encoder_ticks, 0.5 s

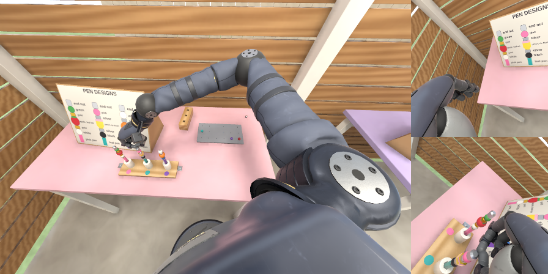R joints 94 29 -106 102 77 -40 23, 521 12 160, 0 0 -100, 53 85 0, 0, tips 15 43 103, 20 51 106, 7 45 63, -10 42 56, -22 42 51. L joints 103 76 -60 115 88 -98 38, 446 354 440, 0 0 -100, -100 0 0, 96, tips 15 12 123, 21 -106 124, 4 -106 125, -13 -107 122, -28 -104 102. Torso joints 716. Base. Head -34 52. Camera 115 -42 620, 51 -35 -79, -56 -83 0
3123,2372,839,3207,2928,1593,2307,0,15,43,103,20,51,106,7,45,63,-10,42,56,-22,42,51,3216,2910,1368,3359,3044,928,2478,96,15,12,123,21,-106,124,4,-106,125,-13,-107,122,-28,-104,102,716,0,0,2048,1660,2637

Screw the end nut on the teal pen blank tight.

3125,2373,839,3216,2902,1585,2354,0,21,64,88,25,30,90,7,45,63,-10,42,56,-21,41,51,3217,2910,1369,3360,3045,926,2479,96,15,12,123,21,-106,124,4,-106,125,-13,-107,122,-28,-104,102,716,0,0,2048,1660,2637
